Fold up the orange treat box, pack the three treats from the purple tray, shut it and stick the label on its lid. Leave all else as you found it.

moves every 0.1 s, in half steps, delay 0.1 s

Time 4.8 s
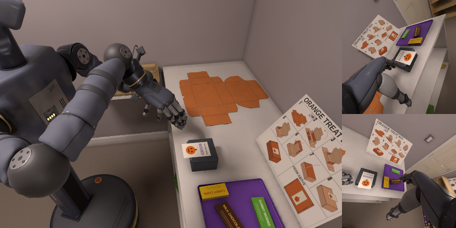C541 R493608373500600500596500472096t515488623i521606624m504606625r487607622l472604602e442576305 L497660419509599495415510551096t515512623i521394624m504394625r487393622l472396602e435657492

B500500503
B500500508
B500500515
B500500522
L500498503 B500500529
R500500503 B500500535
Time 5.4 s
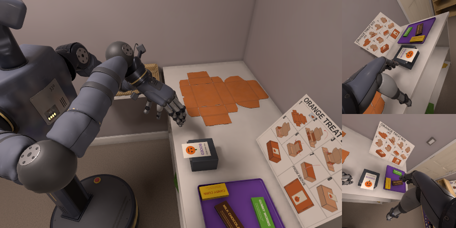C541 R494608378500600500597500476096t515488623i521606624m504606625r487607622l472604602e446576308 L496660424509599495413510548096t515512623i521394624m504394625r487393622l472396602e431657494

B500500540
B500500545
L499500501 B500500551
B500500556
B500500561
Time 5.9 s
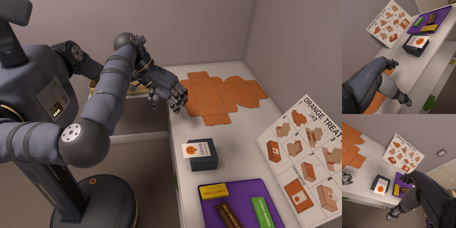C541 R496608398500600500600500492096t515488623i521606624m504606625r487607622l472604602e459576321 L490660444509599497406510533096t515512623i521394624m504394625r487393622l472396602e415657503

B500500565
R499500501 B500500569
B500500573
L499500501 B500500576
B500500578
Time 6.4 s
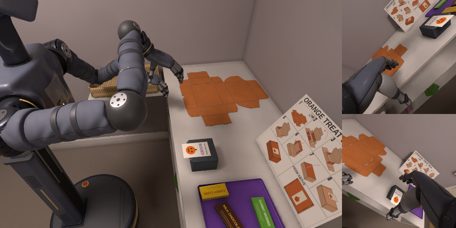C541 R492608430500600500599500517096t515488623i521606624m504606625r487607622l472604602e476576347 L475660473510599499401510509096t515512623i521394624m504394625r487393622l472396602e388657512

B500500581
B500500583
B500500584
R499498501 B500500584
B500500585
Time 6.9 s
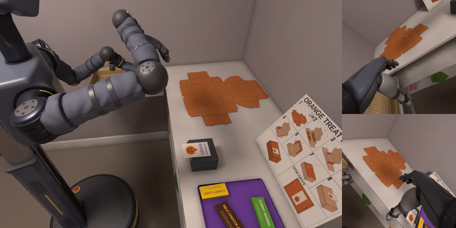C541 R479608463500600500590500543096t515488623i521606624m504606625r487607622l472604602e487576382 L451660500510599502402510481096t515512623i521394624m504394625r487393622l472396602e353657512

B500500585
B500500584
B500500583
B500500581
B500500578
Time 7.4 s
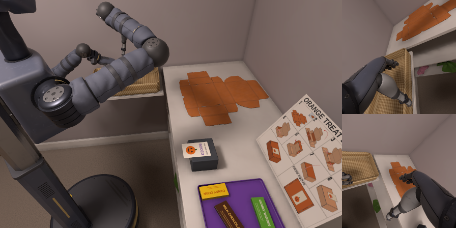C541 R451608497500600500570500572096t515488623i521606624m504606625r487607622l472604602e487576420 L412660522509599505415510449096t515512623i521394624m504394625r487393622l472396602e318657502

B500500575
B500500573
R501500499 B500500569
B500500565
B500500560
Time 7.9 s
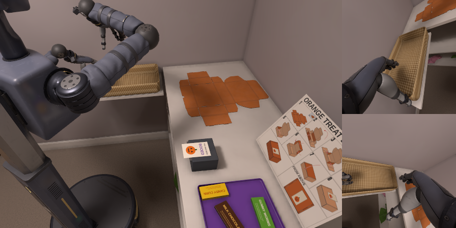C541 R420608516500600500547500588096t515488623i521606624m504606625r487607622l472604602e476576453 L376660529507599507433510427096t515512623i521394624m504394625r487393622l472396602e292657483

B500500555
R501500499 B500500550
L503500500 B500500545
B500500539
R501500499 B500500533
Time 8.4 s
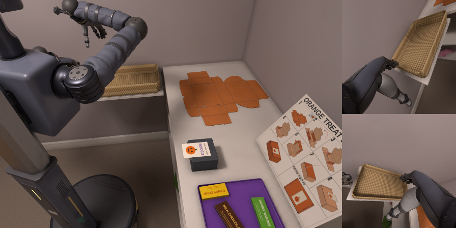C541 R396608524500600500528500596096t515488623i521606624m504606625r487607622l472604602e464576473 L349660528505599509449510415096t515512623i521394624m504394625r487393622l472396602e277657466

B500500527
B500500521
R503498500 B500500514
R504498499 L503498500 B500500508
B503500502
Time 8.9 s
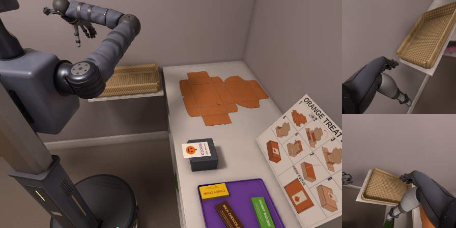C541 R384608526500600500519500598096t515488623i521606624m504606625r487607622l472604602e456576482 L337660526504599509457510410096t515512623i521394624m504394625r487393622l472396602e271657457

B515500500
B531500500
B544500500
B551500500
B551500500
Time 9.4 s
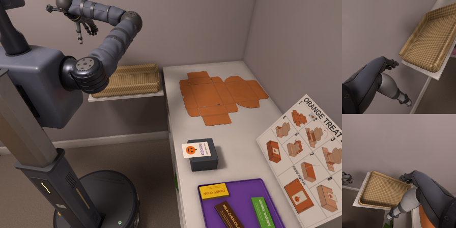C541 R385608537500600500518500598096t515488623i521606624m504606625r487607622l472604602e458576494 L339660536504599510458511410096t515512623i521394624m504394625r487393622l472396602e273657468

B544500500
B532500500
B515500500
B504500497
B501500491
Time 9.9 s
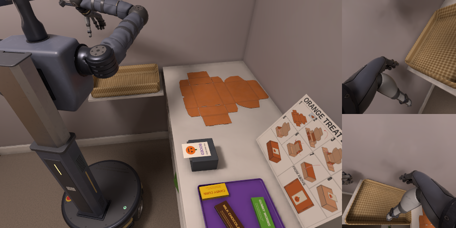C541 R390609559500600499518501598096t515488623i521606624m504606625r487607622l472604602e462576514 L343661558504600509458510410096t515512623i521394624m504394625r487393622l472396602e277657488

B503500482
L503502503 B505500474
B507500466
L504502502500502500500 B509500460
R503500497 B510500453
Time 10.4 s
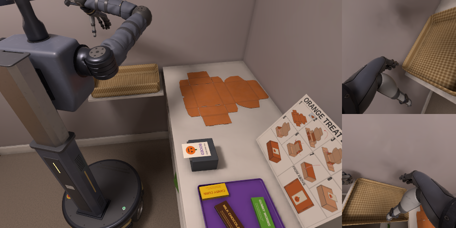C541 R399608558500600500525500597096t515488623i521606624m504606625r487607622l472604602e468576509 L352660561505599509451510413096t515512623i521394624m504394625r487393622l472396602e281657497

L501498499 B511499446
B512499440
B514499436
R503500500 B515499432
B516499427
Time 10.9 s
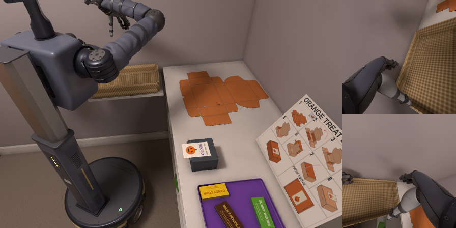C541 R424608557500600500543500590096t515488623i521606624m504606625r487607622l472604602e484577494 L378660568507599508435510424096t515512623i521394624m504394625r487393622l472396602e299657521

B516499423
B517499420
B517499418
L501500499 B518499417
B518498417
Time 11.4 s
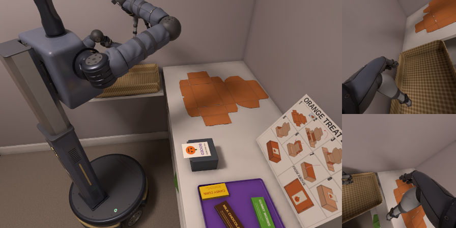C541 R464608544500600500569500572096t515488623i521606624m504606625r487607622l472604602e501577467 L425660569509599505415510449096t515512623i521394624m504394625r487393622l472396602e332657548

B518498417
B517498419
B517498421
B516499423
B516499427
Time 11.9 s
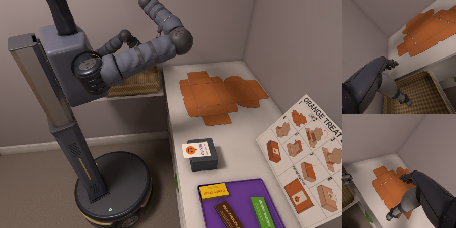C541 R498608520500600500588500548096t515488623i521606624m504606625r487607622l472604602e509577435 L468660556510599502403510477096t515512623i521394624m504394625r487393622l472396602e373657564

B515499430
B514499434
B513499440
B512499446
B510499452
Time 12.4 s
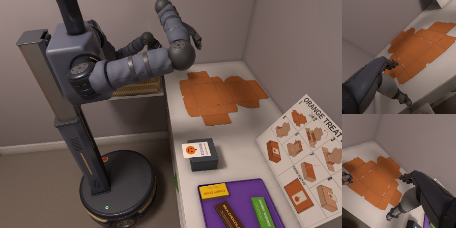C541 R518608495500600500597500525096t515488623i521606624m504606625r487607622l472604602e508577408 L497660537510599500401510501096t515512623i521394624m504394625r487393622l472396602e410657568

B508499459
L497498503 B507499466
R497498503 B506499474
L499500501 B504499481
R500500503 B502499489
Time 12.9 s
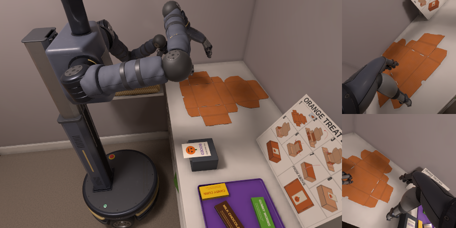C541 R528608475500600500600500509096t515488623i521606624m504606625r487607622l472604602e504576393 L514660520510599498402510518096t515512623i521394624m504394625r487393622l472396602e431657566

L497500503
hold
hold
hold
R500500500 L501500499
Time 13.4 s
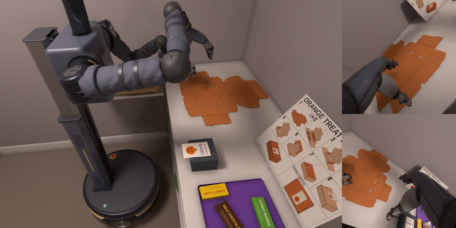C541 R528608473500600500600500507096t515488623i521606624m504606625r487607622l472604602e504576392 L516660518510599498402510520096t515512623i521394624m504394625r487393622l472396602e433657565

hold
hold
B500500500
R500500500
R499504501503500503500
R498508504510502508500
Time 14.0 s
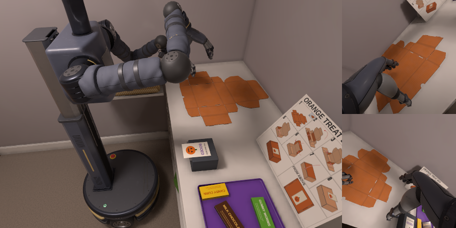C541 R528608473500600500600500507096t515488623i521606624m504606625r487607622l472604602e504576392 L516660518510599498402510520096t515512623i521394624m504394625r487393622l472396602e433657565

R497512508516502512500e501512486
R495516510520504517500e501516483
R492518512527506521500e500518476
R491518517534508526500e500526473
R489516518540510532500e499532469
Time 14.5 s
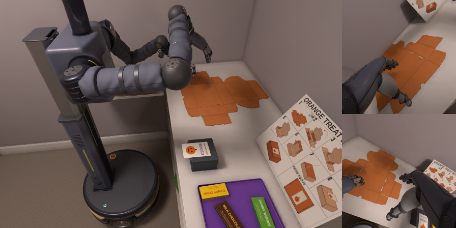C541 R526612477485597520599514504096t515488623i521606624m504606625r487607622l472604602e504580388 L516660518510599498402510520096t515512623i521394624m504394625r487393622l472396602e433657565

R489512518544514536500e497538464
R488506519549518542500e495538462
R485496525554520548500e493542463
R474482534558520555500e493544469
R458466549561516564500e495544480
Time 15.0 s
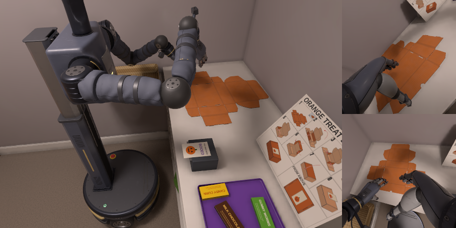C541 R522612485459566562587550504096t515488623i521606624m504606625r487607622l472604602e503590379 L516660518510599498402510520096t515512623i521394624m504394625r487393622l472396602e433657565

R446448557560512572500e497548494
R446430557560510578500e499548501
R455416549560512583500e497548503
R473406536557512592500e497548506
R495400521555512599500e495550507
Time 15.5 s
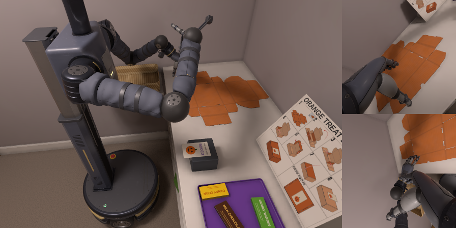C541 R509594499447495585543584532096t515488623i521606624m504606625r487607622l472604602e502603377 L516660518510599498402510520096t515512623i521394624m504394625r487393622l472396602e433657565

R521404505555514604500e493554507
R546414491553514611500e490556507
R570432479550512617500e488556508
R591454469547512622500
R611476461545512627500
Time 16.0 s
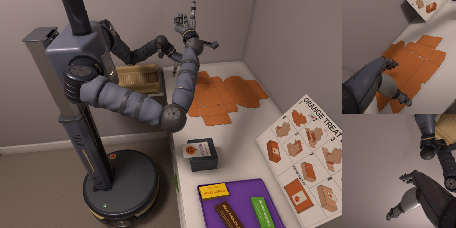C541 R523566497514425564462556574096t515488623i521606624m504606625r487607622l472604602e500616378 L516660518510599498402510520096t515512623i521394624m504394625r487393622l472396602e433657565

R618498457545512627500
R615518454545514621500
R606540453545514618500
R593562453548512615500e485544519
R577578454547512611500e483542520
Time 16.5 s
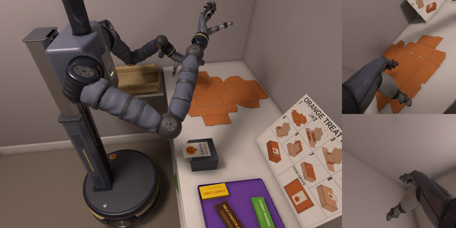C541 R557573484590471532459465584096t515488623i521606624m504606625r487607622l472604602e496629382 L516660518510599498402510520096t515512623i521394624m504394625r487393622l472396602e433657565

R563588456547514606500e485538522
R550590457545518597500e485534522
R540588458543522588500e488530522
R529584457542526581500e489526524
R517582460539528575500e490522522
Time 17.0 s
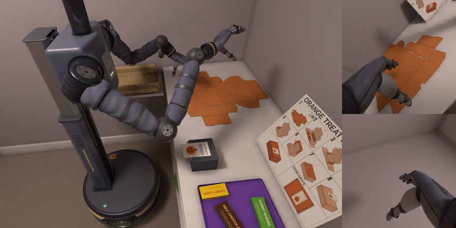C541 R572600471585547522527424559096t515488623i521606624m504606625r487607622l472604602e493638387 L516660518510599498402510520096t515512623i521394624m504394625r487393622l472396602e433657565

R506582462535528571500e489520521
R497586467528528566500e489520521
R496598471517524563500e490518522
R494618478496516561500e492516527
R489634485477504558500e494512529
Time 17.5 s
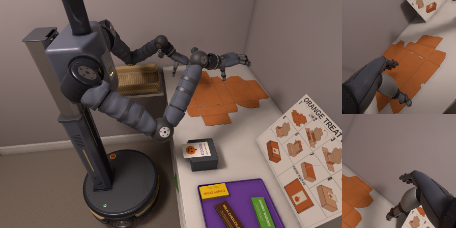C541 R571627462546586521582449528096t515488623i521606624m504606625r487607622l472604602e489644392 L516660518510599498402510520096t515512623i521394624m504394625r487393622l472396602e433657565

R481630491472494553500e494510529
R472614493474488546500e495510527
R466592496477486540500e495508524
R468574497481488533500e496506520
R470558497487488528500e498504515
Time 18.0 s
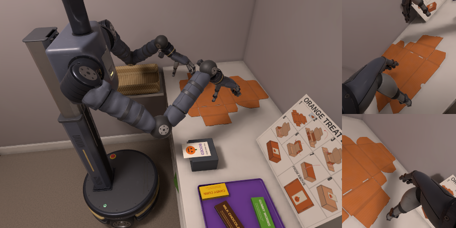C541 R562658459503600501591497541096t515488623i521606624m504606625r487607622l472604602e487647399 L516660518510599498402510520096t515512623i521394624m504394625r487393622l472396602e433657565

R475544499490490522500e497504511
R480530499494494517500e498502510
R489516499497496508500
R496506498
hold
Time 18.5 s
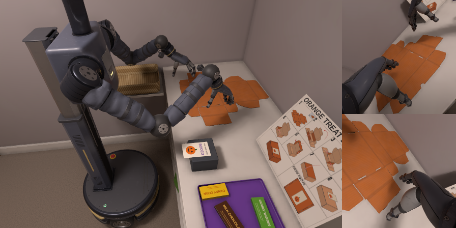C541 R557667459488599494587514547096t515488623i521606624m504606625r487607622l472604602e487648402 L516660518510599498402510520096t515512623i521394624m504394625r487393622l472396602e433657565

hold
R532524506e517480498 L525512537501500504500
R562550509e527468508 L552524575502500509500
R569562507 L565530589502500511500
R553564508500500500500 L565530589501500510500
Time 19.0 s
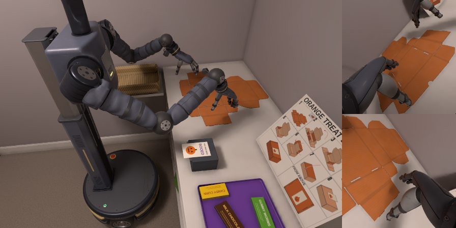C541 R565674460488599493587514547096t515488623i521606624m504606625r487607622l472604602e489645403 L523664528506600499402506520096t515512623i521394624m504394625r487393622l472396602e434654568

R528562504 L561526588501500510500
R508556500 L560524586504500510500
R501536501 L560526586504500510500
R501514501 L563528586502500509500
L563528586502500509500
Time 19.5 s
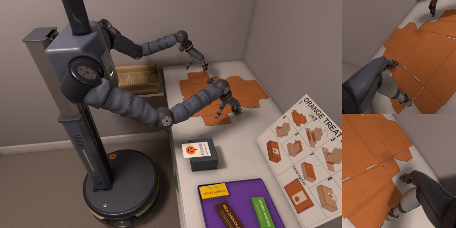C541 R570687461488599494587514547096t515488623i521606624m504606625r487607622l472604602e490644407 L539671552495600501402495520096t515512623i521394624m504394625r487393622l472396602e443648571

L560528586502500509500
L556532579502500509500
L547538566504500507500
L529550541504500504500
L511560517
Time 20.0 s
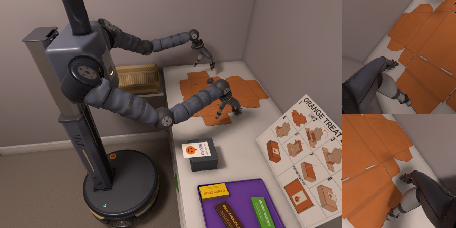C541 R570688461488599494587514547096t515488623i521606624m504606625r487607622l472604602e490644407 L554680573487599502403486520096t515512623i521394624m504394625r487393622l472396602e459640568

L501542504
hold
L499500499
hold
hold
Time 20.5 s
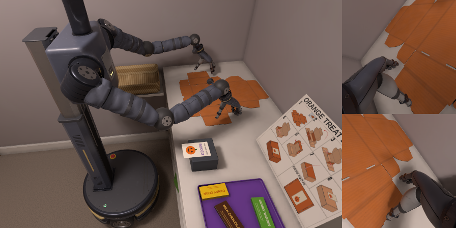C541 R570688461488599494587514547096t515488623i521606624m504606625r487607622l472604602e490644407 L554687574487599503403486520096t515512623i521394624m504394625r487393622l472396602e461641565

R500504500 L500504500
R499508499 L500508500
R499510499 L500512500
R499510499 L500510500
R499510501 L499510499
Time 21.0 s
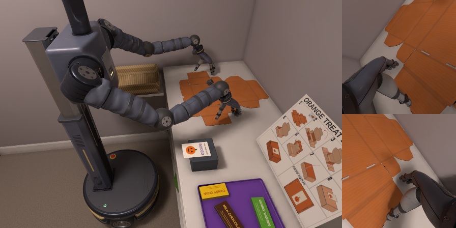C541 R570689461488599494587514547096t515488623i521606624m504606625r487607622l472604602e490644407 L554689575486599503403486520096t515512623i521394624m504394625r487393622l472396602e461641565

R499510501 L499510499
R500510500 L500510500
R500512500 L500510500
R500512500 L500512500
R500500500500500500500 L500500500500500500500
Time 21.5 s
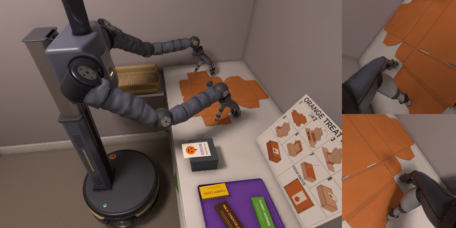C541 R570691461488599494588513547096t515488623i521606624m504606625r487607622l472604602e489645408 L554691574487599503403487520096t515512623i521394624m504394625r487393622l472396602e461642564

hold
hold
hold
hold
hold
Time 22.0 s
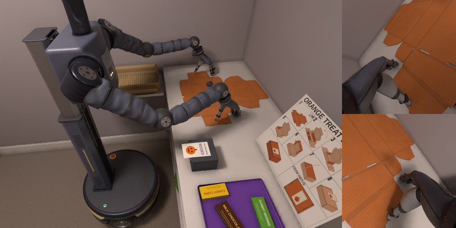C541 R570691461488599494588513547096t515488623i521606624m504606625r487607622l472604602e489645408 L554691574487599503403487520096t515512623i521394624m504394625r487393622l472396602e460642565

R483502496499502501500 L480502496500502503500
R465504491 L461504490498504504500
R447504478500502503500 L443506473
R438502465 L433504459500502503500
R434502454m500498501 L427504450
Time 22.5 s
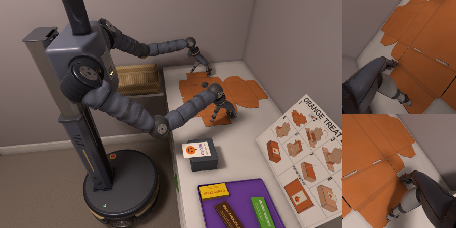C541 R564691459488599494588514546096t515488623i521606624m504608625r487607622l472604602e485650403 L548691572487599503403487522096t515512623i521394624m504392625r487393622l472396602e453645567

R433502453499502501500e459532434 L429504446500502503500m501503501
R433502453e461524433 L429504443
R433502453500502503500m500498500 L429504443498502504500m501503501
R434502452 L432504440498504504500
R437502449 L433504439
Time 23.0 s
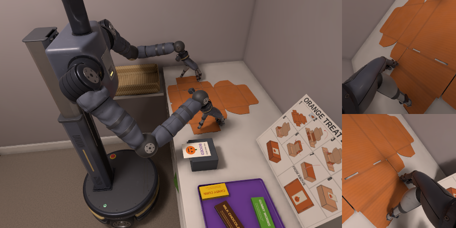C541 R544691445488599494589514544096t515488623i521606624m504607625r487607622l472604602e473659386 L527691556487599503404486523096t515512623i521394624m504393625r487393622l472396602e435650572

R440502446 L436504436
R440502443 L438502438m501503501
R442502442499502501500 L440502443
R443500444 L444502454
R447500454 L452502474
